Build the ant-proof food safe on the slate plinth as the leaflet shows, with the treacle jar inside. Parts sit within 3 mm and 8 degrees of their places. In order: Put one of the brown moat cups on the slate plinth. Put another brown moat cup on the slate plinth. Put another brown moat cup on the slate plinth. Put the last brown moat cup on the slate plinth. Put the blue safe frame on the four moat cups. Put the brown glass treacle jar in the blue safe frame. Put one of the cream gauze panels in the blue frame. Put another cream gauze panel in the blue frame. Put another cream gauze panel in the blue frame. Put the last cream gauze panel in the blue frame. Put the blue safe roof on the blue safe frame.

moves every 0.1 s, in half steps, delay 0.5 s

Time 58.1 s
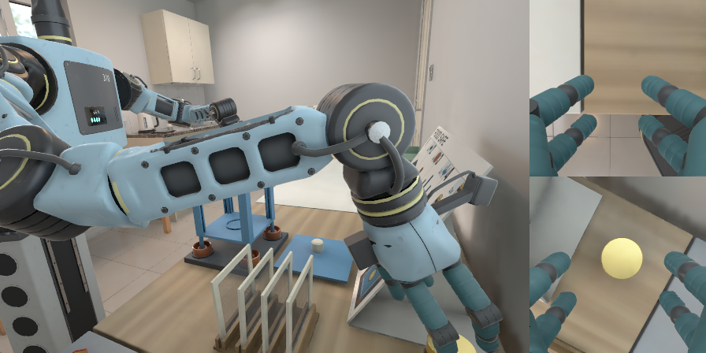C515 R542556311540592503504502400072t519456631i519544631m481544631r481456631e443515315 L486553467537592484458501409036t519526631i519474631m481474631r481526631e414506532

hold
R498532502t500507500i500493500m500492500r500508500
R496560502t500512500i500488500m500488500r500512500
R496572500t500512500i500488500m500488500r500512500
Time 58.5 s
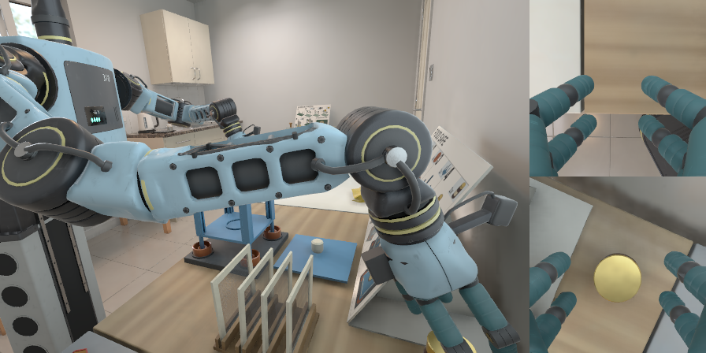C515 R545560310541591500499500400072t519456631i519544631m481544631r481456631e447513320 L486553467537592484458501409036t519526631i519474631m481474631r481526631e414506532

R496560500t500512500i500488500m500488500r500512500
R496538500t500512500i500488500m500488500r500512500
Rt500512500i500488500m500488500r500512500
Rt500501500i500498500m500498500r500502500
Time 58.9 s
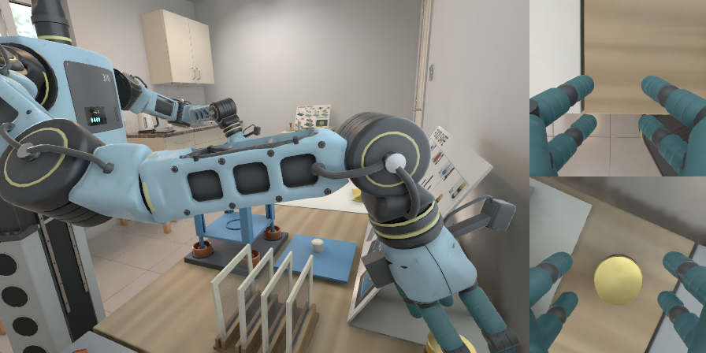C515 R546562311541591500499500400065t519460631i519541631m481541631r481459631e447514320 L486553467537592484458501409036t519526631i519474631m481474631r481526631e414506532

Rt500505498i500491497m500490497r500509497
R498502500t499511496i500482494m500482494r500517494
Rt499515495i500478492m500477492r500522492
Rm500479493
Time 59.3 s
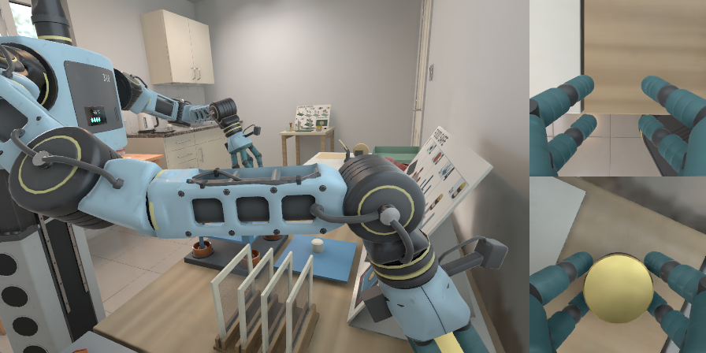C515 R546572310541591500499500400036t519475631i519527631m481527631r481473631e447516322 L486553467537592484458501409036t519526631i519474631m481474631r481526631e414506532

Ri500480493
hold
hold
R498484500
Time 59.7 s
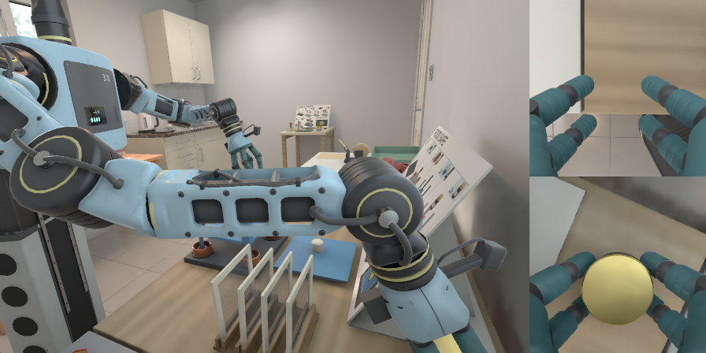C515 R546572310541591500499500400032t519476631i519524631m481525631r481475631e447516323 L486553467537592484458501409036t519526631i519474631m481474631r481526631e414506532

R496464502
R490432507
R481406513500496500500
R462390529500494500500e469496456
R443384544500490500500
R424390561500486500500
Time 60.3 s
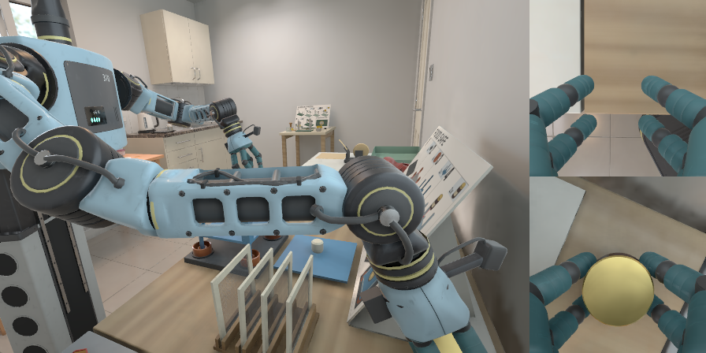C515 R546571310540591500499500400032t519476630i519524631m481525631r481475630e447516323 L486553467536592484458501409036t519526631i519474631m481474631r481526631e414506532

R414398572500484500500
R409408580500482500500
R407416586500480502500
R406422592500480502500
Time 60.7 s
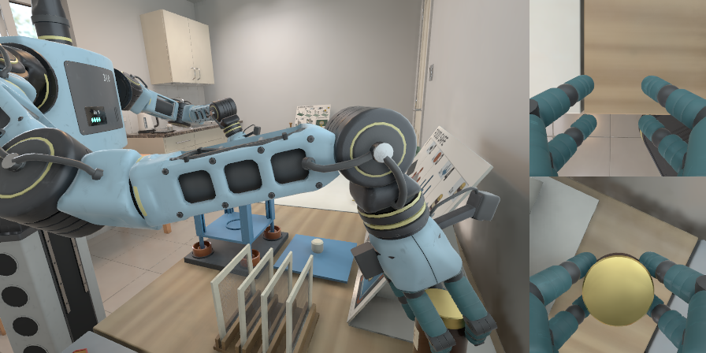C515 R542557313541591500501500400032t519476630i519524631m481525631r481475630e444516318 L486553467536592484458501409036t519526631i519474631m481474631r481526631e414506532

R406428594502480502500
R404434600502478502500
R406438602502478502500e496496494
R409444608500478502500e501482488
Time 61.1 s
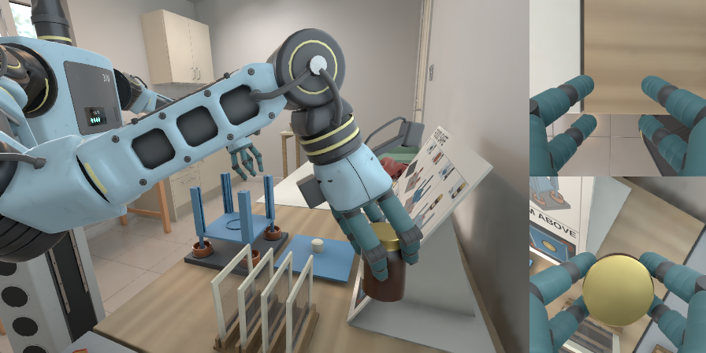C515 R529541324541591503510499400032t519476630i519524631m481525631r481475630e436517310 L486553467536592484458501409036t519526631i519474631m481474631r481526631e414506532

R411450612500478502500e509462481
R411458616500476502500e517454485
R413466618502476502500e526456494
R416476622502476502500e535466510
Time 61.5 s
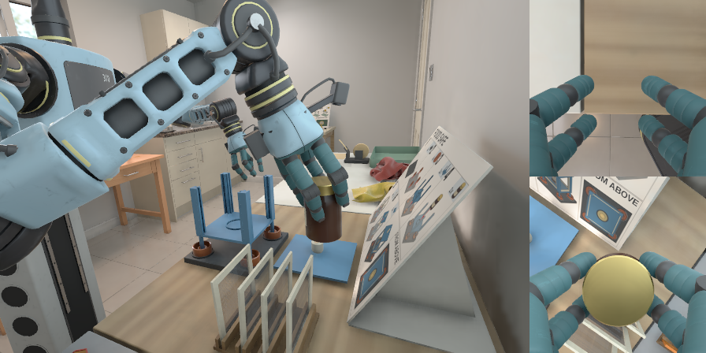C515 R514530340541591508521499402032t519476630i519524631m481525631r481475630e432517307 L486553467536592484458501409036t519526631i519474631m481474631r481526631e414506532

R420484625502474502500e543472521
R426498629502474502500e551488539
R430512629502474502500e553494549
R438536626502476500500e547504553
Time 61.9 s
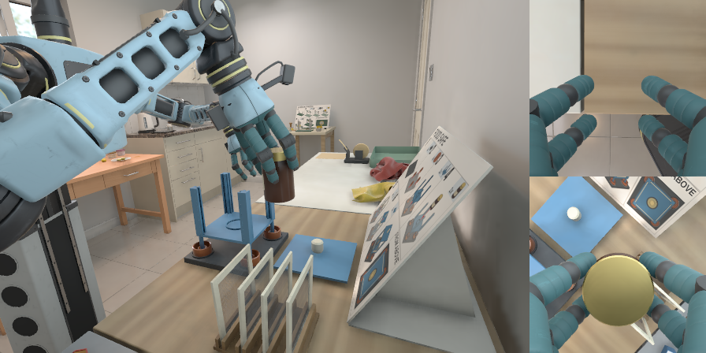C515 R500522358539591512533499406032t519476630i519524631m481525631r481475630e433513305 L486553467536592484458501409036t519526631i519474631m481474631r481526631e414506532

R445558618502478500500e538518556
R454584601502482500500e521534549
R465604580502484500500e502546538
R475616554e485548519
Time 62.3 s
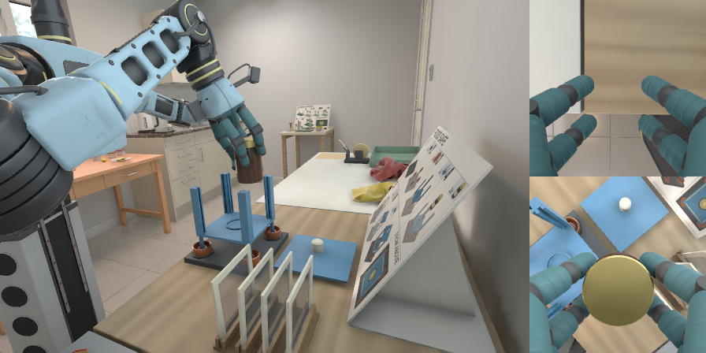C515 R488521378537591518545499411032t519476630i519524631m481525631r481475630e439508307 L486553467536592484458501409036t519526631i519474631m481474631r481526631e414506532

R484616531e470552508
R491596515e468544502
R494572506
R496542502500498500500
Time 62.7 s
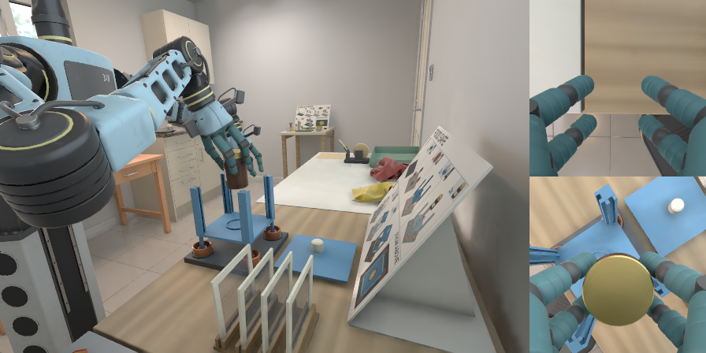C515 R480531397534591522555499416032t519476630i519524631m481525631r481475630e446510316 L486553467536592484458501409036t519526631i519474631m481474631r481526631e414506532

hold
hold
hold
hold
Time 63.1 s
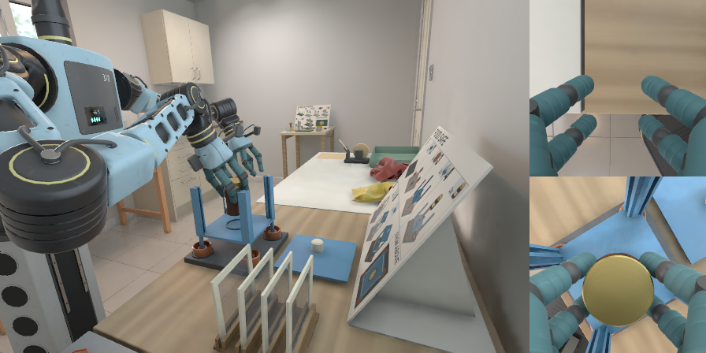C515 R478549402534591523558500418032t519476630i519524631m481525631r481475630e443518318 L486553467537592484458501409036t519526631i519474631m481474631r481526631e414506532

hold
hold
R498498498
R498498496
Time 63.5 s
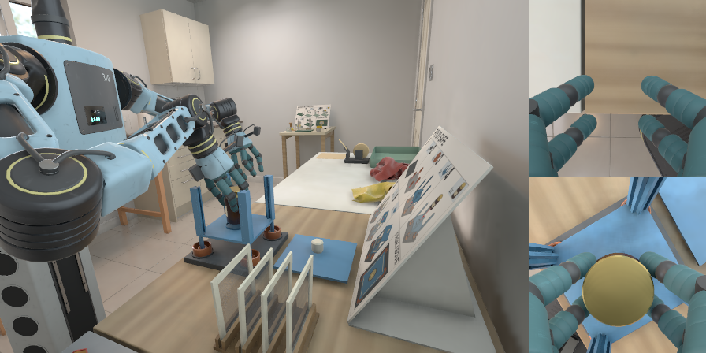C515 R478553403533591523558500419032t519476630i519524631m481525631r481475630e441521318 L486553467536592484458501409036t519526631i519474631m481474631r481526631e414506532

hold
hold
Rt500513496m500478492
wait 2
R498502500
R498508500
R498512498
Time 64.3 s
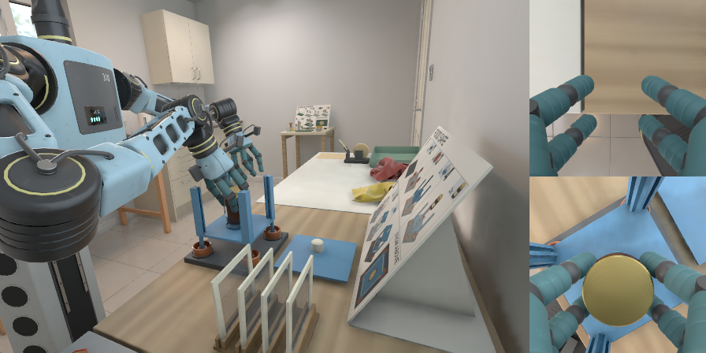C515 R478553402533591523558500419032t519476630i519524631m481525631r481475630e440521318 L486553467537592484458501409036t519526631i519474631m481474631r481526631e414506532

R498514498
R498510498
hold
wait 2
Rt500510497i500485495m500483495r500515496
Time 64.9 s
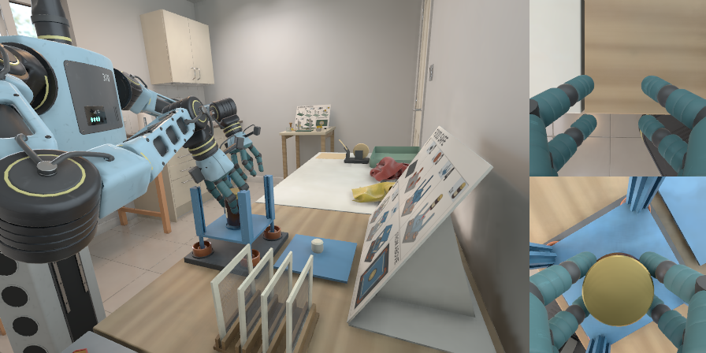C515 R478554402533591523558500419032t519476630i519524631m481525631r481475630e440521318 L486553467537592484458501409036t519526631i519474631m481474631r481526631e414506532

Rt500503499i500495499m500494499r500505499
Rt500499500i500501500m500501500r500499500
R498496500t500497500i500503500m500503500r500497500
R498484500t500495500i500505500m500505500r500495500
R498470498t499490500i500510500m500510500r500490500
R498448498m500508500r500493500
R498434498i500505500m500505500
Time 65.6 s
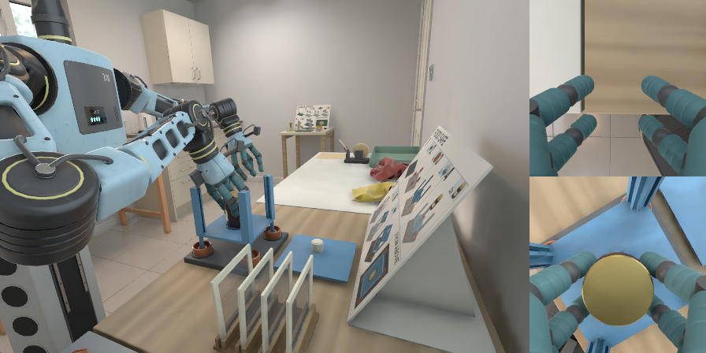C515 R478555402533591523558500419033t519475630i519525631m481526631r481474631e439521318 L486553467537592484458501409036t519526631i519474631m481474631r481526631e414506532

R498434500t500499500m500501500
R498446500
R498466500
hold
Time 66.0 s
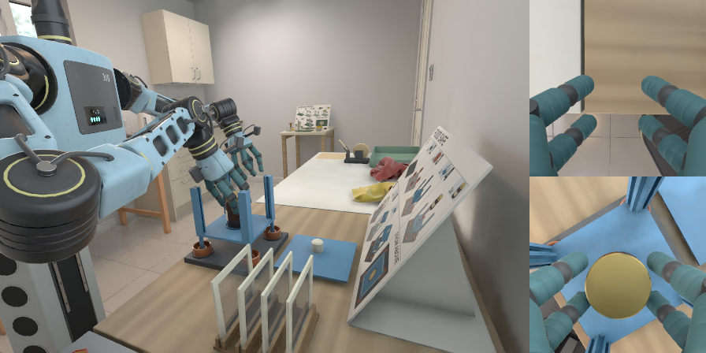C515 R478553402533591523558500419048t519468631i519532631m481533631r481468631e440521318 L486553467537592484458501409036t519526631i519474631m481474631r481526631e414506532

hold
hold
hold
R498486496t500506500i500494500m500494500r500506500
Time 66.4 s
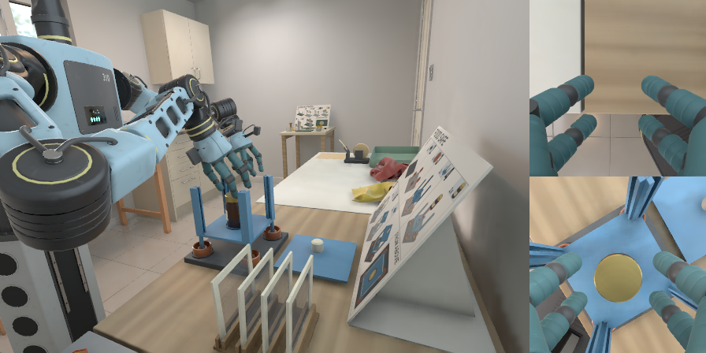C515 R478543402533591523558500419054t519465631i519535631m481535631r481465631e443518319 L486553467537592484458501409036t519526631i519474631m481474631r481526631e414506532

R499474488500498500500t500512500i500488500m500488500r500512500
R502464470496492502500t500512500i500488500m500488500r500512500
R507462447494486504500t500511500i500488500m500488500r500512500
R509470419490478507500t500501500i500497499m500497499r500503499e476462441
R511482397487472509500t500506498i500489497m500489497r500510497e463454428
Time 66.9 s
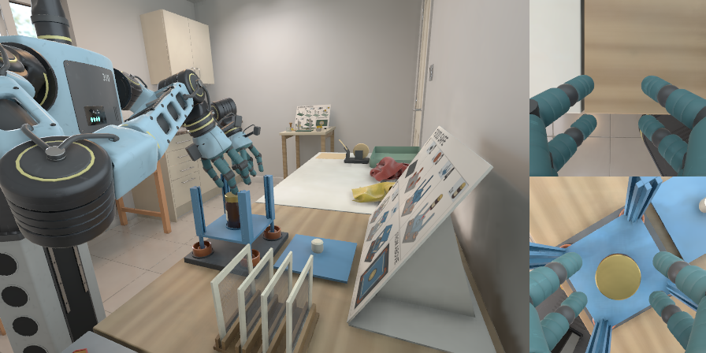C515 R478541402533591523558500419053t519465631i519535631m481535631r481465631e444518320 L486553467537592484458501409036t519526631i519474631m481474631r481526631e414506532

R514496381485468509500t500501500i500498500m500498500r500502500
R516508373483466509500t500507499i500490498m500490498r500509498
R516520373483466509500t500501501i500500501m500500501r500500501
R516530373483466509500t500502499i500496499m500496499r500504499
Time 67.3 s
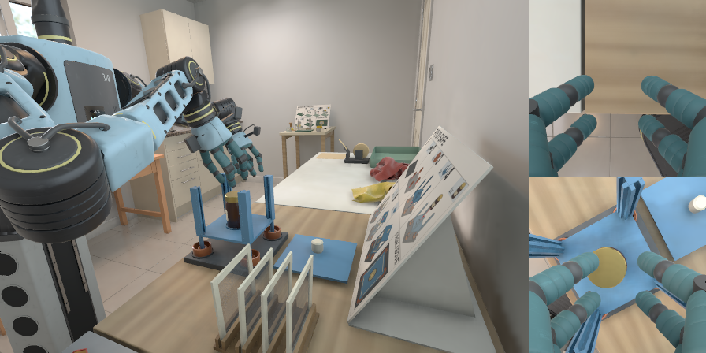C515 R478536397531592523562499422026t519479631i519522631m481522631r481479631e444515317 L486553468537592484458501409036t519526631i519474631m481474631r481526631e414506532

R516540377485468511500t500507498i500488496m500488496r500511497
R514548381485468509500t500501500i500499500m500499500r500501500
R511554395487472509500t500504499i500494498m500494498r500505498
R510556413486476507500t500496502i500508503m500508503r500493503
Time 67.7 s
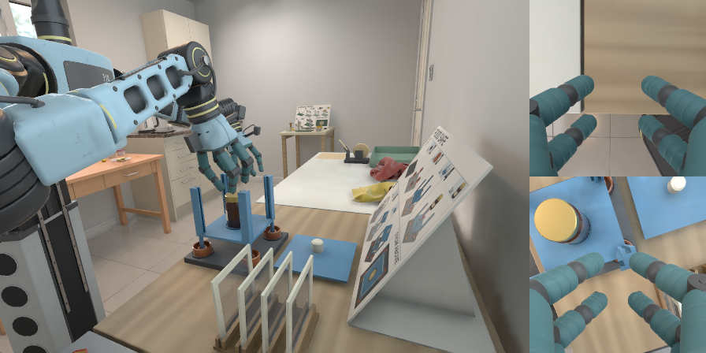C515 R481536378522595520575496434016t519483630i519515630m481515630r481485629e436508305 L486553467537592484458501409036t519526631i519474631m481474631r481526631e414506532

R506552441490484505500t500496502
R502542466
R499526486
hold
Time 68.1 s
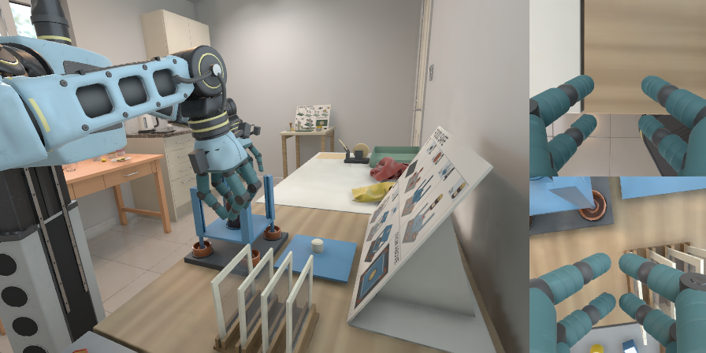C515 R484543358514598515586496450007t519487629i519510628m481510628r481490628e426502295 L486553467537592484458501409036t519526631i519474631m481474631r481526631e414506532

R498504498r500499500
hold
R498500500
hold
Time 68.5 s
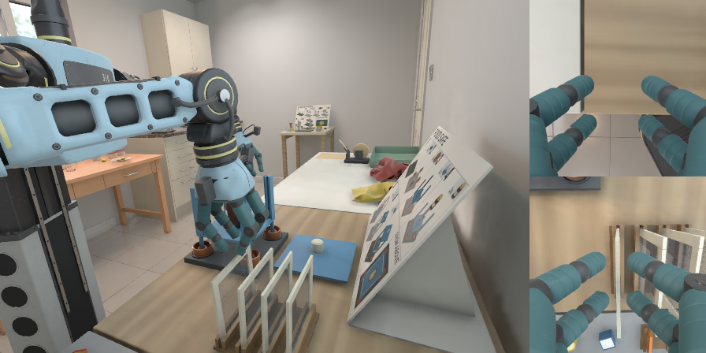C515 R485551349509599512591496458016t519483631i519516631m481516631r481484631e421501293 L486553467536592484458501409036t519526631i519474631m481474631r481526631e414506532

hold
hold
R498498502
hold
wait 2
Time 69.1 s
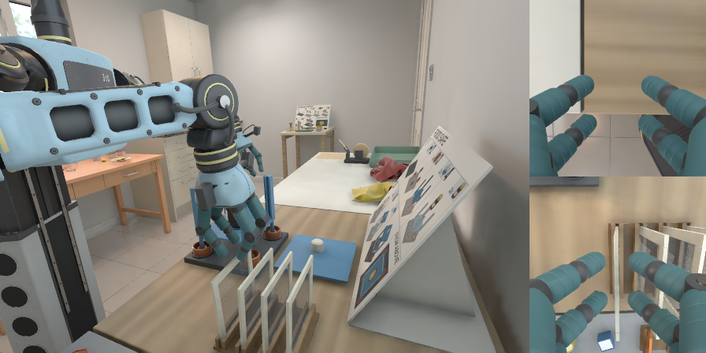C515 R485552348510599511591496458017t519483631i519516631m481516631r481483631e421501293 L486553467537592484458501409036t519526631i519474631m481474631r481526631e414506532

R498516500t500505500i500496500m500496500r500505500
R498530500
R498532500500498500500t500505500i500496500m500495500
R498524500t500505500i500496500m500495500r500505500
Rt500505500i500496500m500495500r500505500
Rt500505500i500496500m500495500r500505500
Rt500505500i500496500m500495500r500505500
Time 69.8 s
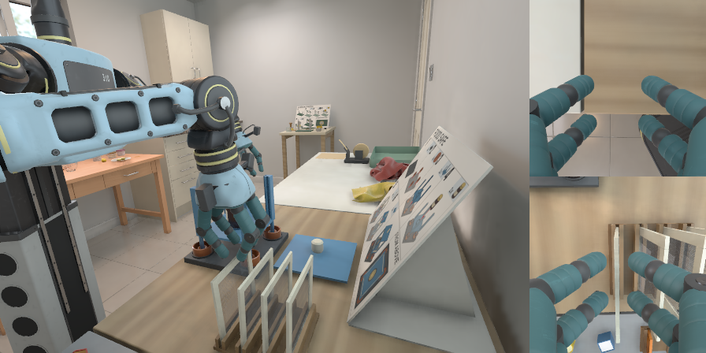C515 R485553348510599511591496458013t519485631i519515631m481515631r481485631e421501293 L486553467537592484458501409036t519526631i519474631m481474631r481526631e414506532

Rt500501500i500499500m500499500r500501500
Rt500506496i500491495m500490495r500509495
Rt500512493i500482490m500481489r500518490
Rt500516491i500477487m500476486r500523486
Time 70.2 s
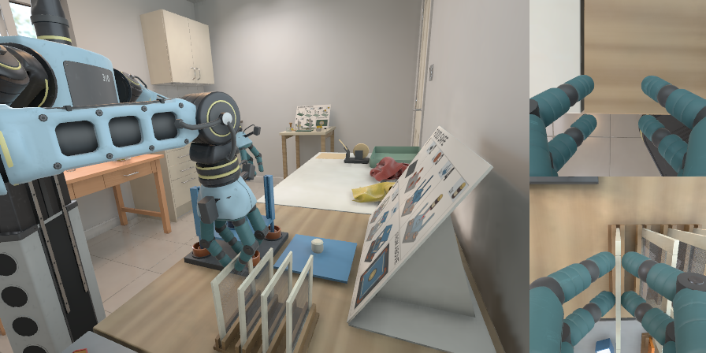C515 R485557348509599511591496459003t519491631i519510631m481510631r481491631e421502293 L486553467537592484458501409036t519526631i519474631m481474631r481526631e414506532

Rt500515492r500522487
Rm500478487
Rr500521488
R498490502t500514493
R498476500
R498450502
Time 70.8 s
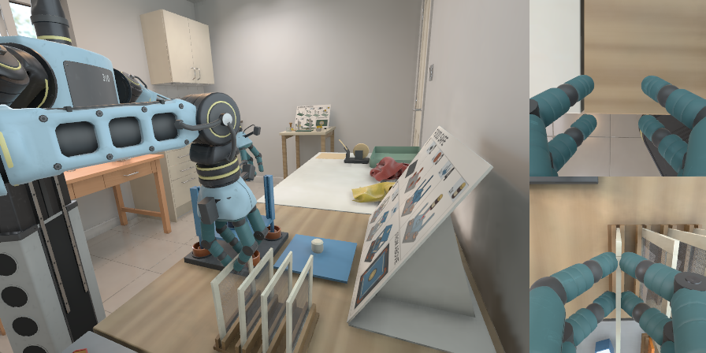C515 R485557348509599511591496459000t519494630i519508630m481508631r481493630e421502293 L486553467537592484458501409036t519526631i519474631m481474631r481526631e414506532

R498422504
R501396516
R504380532
R507378552500500502500e566498534
R511382571e585498549
R514392589e598486562
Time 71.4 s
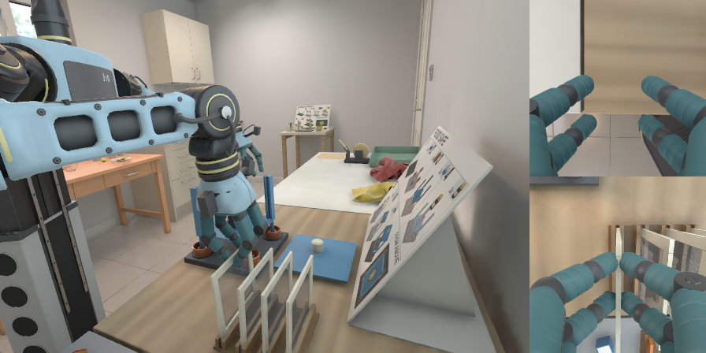C515 R485554348510599511591496459000t519494630i519508630m481507631r481493630e421501293 L486553467536592484458501409036t519526631i519474631m481474631r481526631e414506532

R517404605500498502500e603464570
R517416615e599442574
R520426623502498502500e591426578
R520438627e579420579
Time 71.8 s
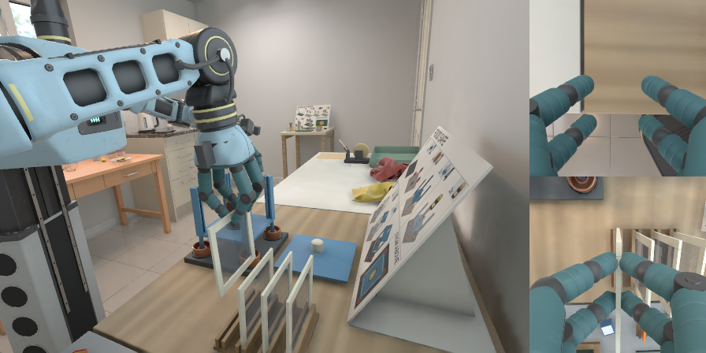C515 R486536353510599511591496459000t519494630i519508630m481507631r481493630e427500295 L486553467537592484458501409036t519526631i519474631m481474631r481526631e414506532

R520450629502500502500e574434593
R520464623e564456598
R517482611e552476591
R513498585502500500500
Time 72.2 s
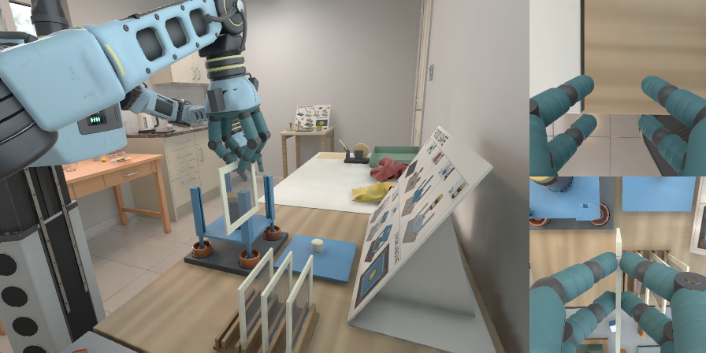C515 R489520368508599511591497459000t519494630i519508630m481507631r481493630e442496306 L486553467536592485458501409036t519526631i519474631m481474631r481526631e414506532

R507512554
R504516528
hold
R498506502
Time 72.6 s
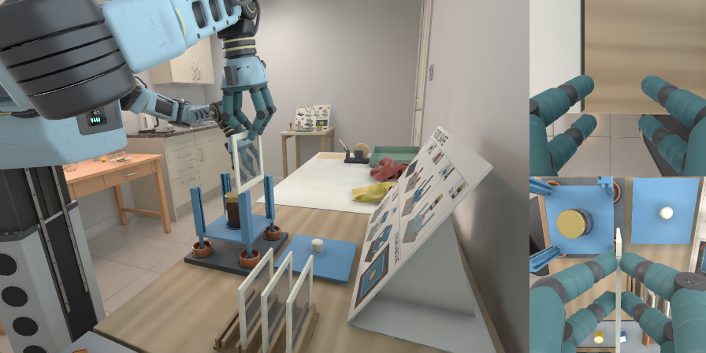C515 R492511389506599512591499459000t519494630i519508630m481507631r481493630e455485320 L486553467537592484458501409036t519526631i519474631m481474631r481526631e414506532

hold
hold
hold
hold
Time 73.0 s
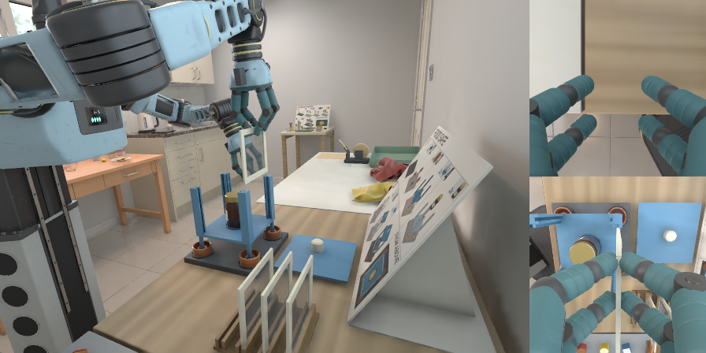C515 R494512400506599512591499459000t519494630i519508630m481507631r481493630e460484329 L486553468537592484458501409036t519526631i519474631m481474631r481526631e414506532

hold
R498500496
hold
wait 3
R498504498
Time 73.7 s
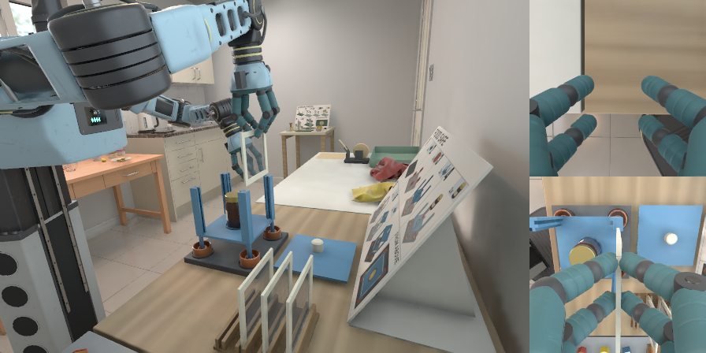C515 R494513401506599512591499459000t519494630i519508630m481507631r481493630e460484329 L486553467537592484458501409036t519526631i519474631m481474631r481526631e414506532

R498508498500498500500
R498510498
R496510498
R496510498
R496508498
R498506498
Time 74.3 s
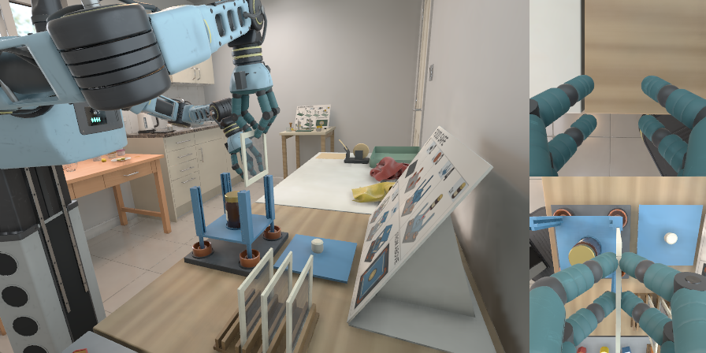C515 R494513401506599512591499459000t519494630i519508630m481507631r481493630e460484329 L486553467537592484458501409036t519526631i519474631m481474631r481526631e414506532

hold
hold
hold
R498516498
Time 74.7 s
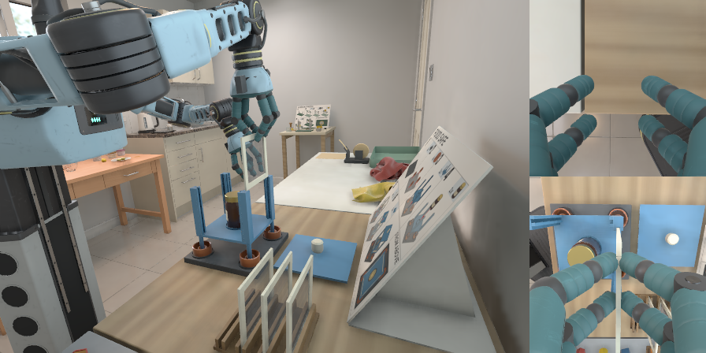C515 R494515401506599512592499460000t519494630i519508630m481507631r481493630e459485329 L486553467537592484458501409036t519526631i519474631m481474631r481526631e414506532

R498536500
R498562500
R498580498
R498588498
R498590498
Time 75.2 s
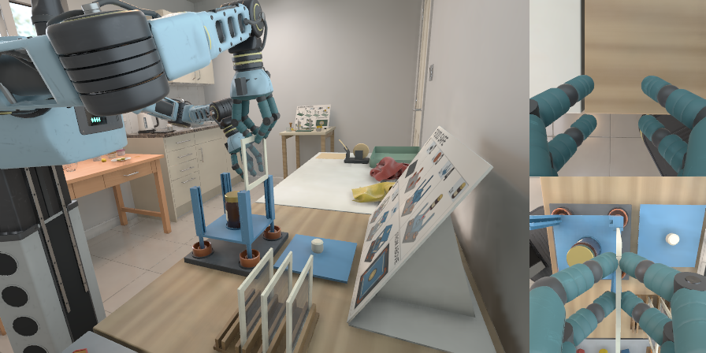C515 R494516401506599512592499460000t519494630i519508630m481507631r481493630e459486328 L486553467537592484458501409036t519526631i519474631m481474631r481526631e414506532

R498580500t500513493m500477486r500522487
R498568500
R498550500
R498534498
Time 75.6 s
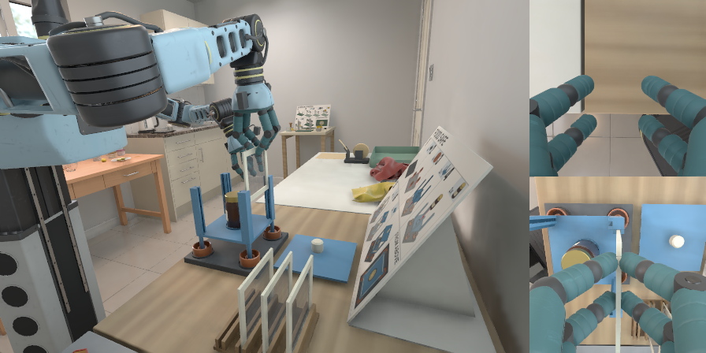C515 R494524401506599512592499460000t519494630i519508630m481507631r481493630e459490328 L486553467537592484458501409036t519526631i519474631m481474631r481526631e414506532

hold
R498508498
hold
hold
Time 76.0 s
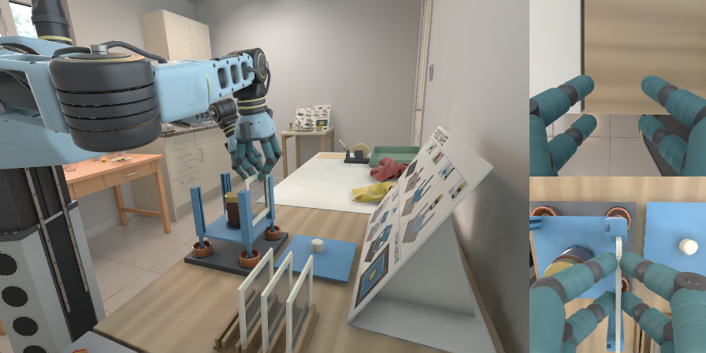C515 R495538401506599512592500460000t519494630i519508630m481507630r481493630e457496327 L486553467537592484458501409036t519526631i519474631m481474631r481526631e414506532

hold
Rt500507497i500489495m500488494r500512494
R498496498t500501500i500501500m500500501r500501500
Rt500498500i500502500m500502500r500498500e502494502
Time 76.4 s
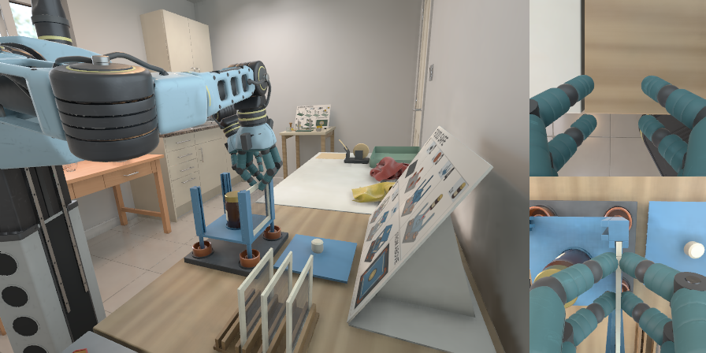C515 R495542401506599512592499460000t519494630i519508630m481507630r481493630e457498326 L486553467537592484458501409036t519526631i519474631m481474631r481526631e414506532

R498496498t500496500i500504500m500504500r500496500
R498484496t500491500i500507500m500507499r500492500
R499470490t500492500i500507500m500507500r500492500
R502460472500502500500i500504500
R505458446500502502500
R508468413r500499500
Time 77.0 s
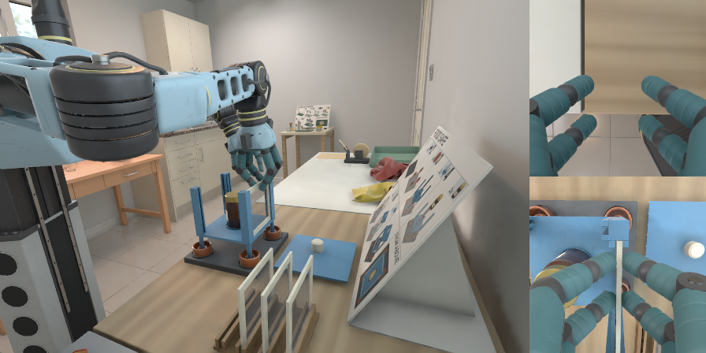C515 R494542401506599512592499460003t519492631i519511631m481510631r481491631e457498326 L486553467537592484458501409036t519526631i519474631m481474631r481526631e414506532

R513480385
R514496367500500504500e447488419
R515508361502502504500
R515520359
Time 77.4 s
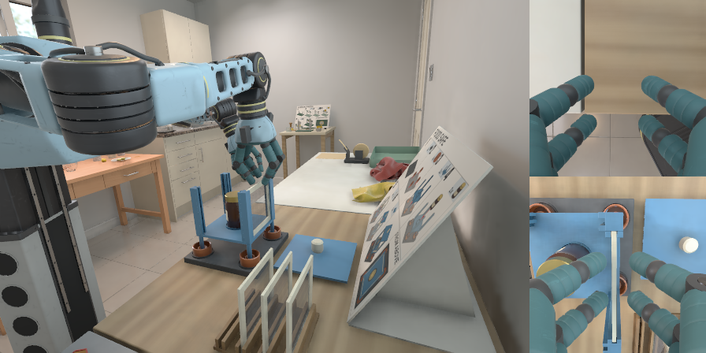C515 R495538398506599512592499460017t519484631i519517631m481516631r481484631e457496325 L486553467537592484458501409036t519526631i519474631m481474631r481526631e414506532

R515530361500502504500
R515538363
R516546367500500502500
R512554379500500502500
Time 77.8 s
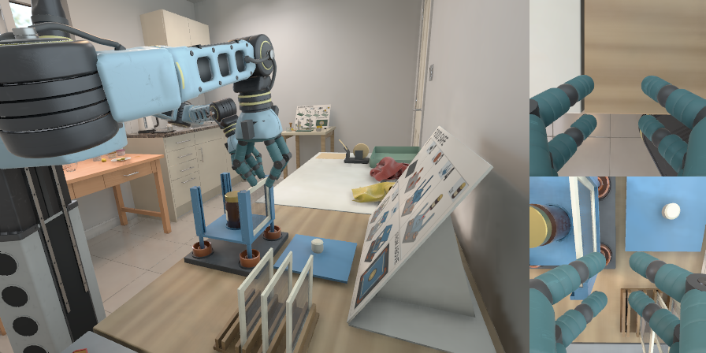C515 R497535380505599513591501459017t519483631i519517631m481517631r481483631e451494314 L486553467537592484458501409036t519526631i519474631m481474631r481526631e414506532

R509560395
R507556425
R503546456
R501528480500502500500
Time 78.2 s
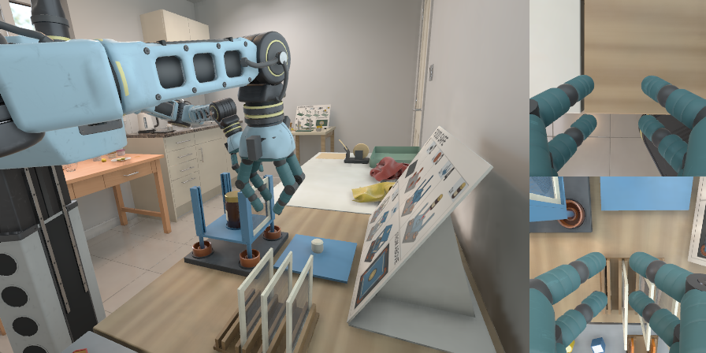C515 R500540358503599514591503459017t519483631i519517631m481517631r481483631e440494303 L486553467537592484458501409036t519526631i519474631m481474631r481526631e414506532

hold
R498504498
hold
hold
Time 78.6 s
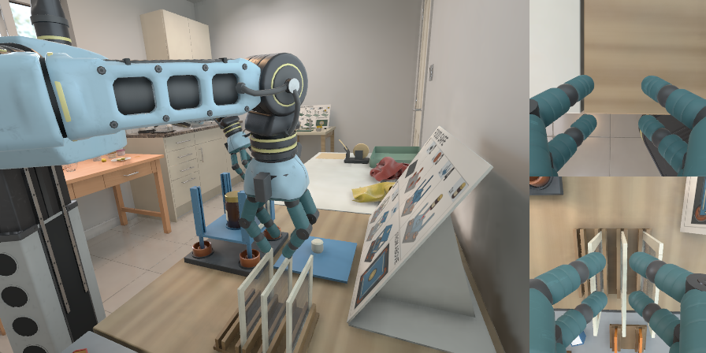C515 R502549342502599515591504459017t519483631i519517631m481517631r481483631e433495298 L486553467537592484458501409036t519526631i519474631m481474631r481526631e414506532

hold
hold
R498498502
R498498504
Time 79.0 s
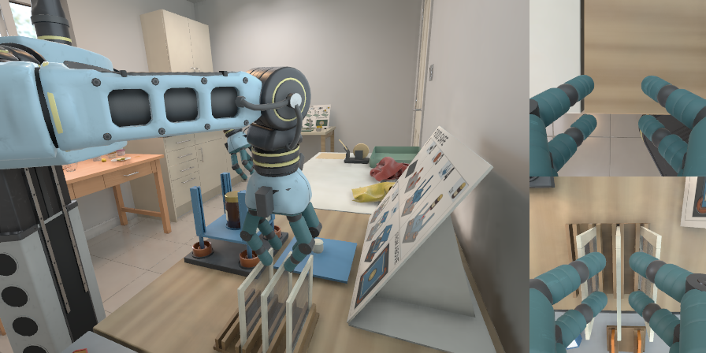C515 R502552340502599515591505458017t519483631i519517631m481517631r481483631e433496298 L486553467537592484458501409036t519526631i519474631m481474631r481526631e414506532

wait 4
R498514500t500504500i500496500m500495500r500504500
R498528500498500500500
R498532500m500495500r500504500
R498524500t500504500i500496500m500495500r500504500
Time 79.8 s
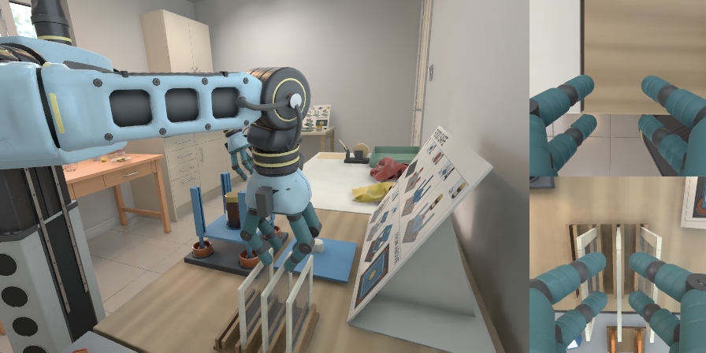C515 R502552340502599515591505458017t519483631i519517631m481517631r481483631e433496298 L486553467537592484458501409036t519526631i519474631m481474631r481526631e414506532

Ri500496500m500495500r500504500
Rt500504500m500495500r500504500
Rt500504500i500496500m500495500r500504500
Rt500504500i500496500m500499500r500504500
Rt500499500r500499500
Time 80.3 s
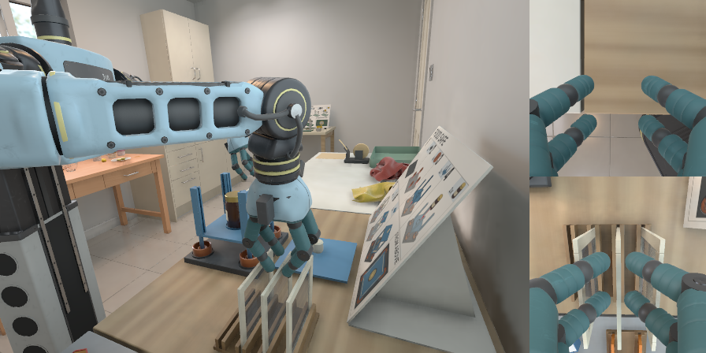C515 R502555340502599514591505458010t519487631i519513631m481513631r481486631e433497298 L486553467537592484458501409036t519526631i519474631m481474631r481526631e414506532

Rt500503499i500496498m500493497r500505498
Rt500509496i500487494m500483492r500514493
Rt500515493i500480489m500477487r500522488
Rt500515492i500479488m500476486r500523487
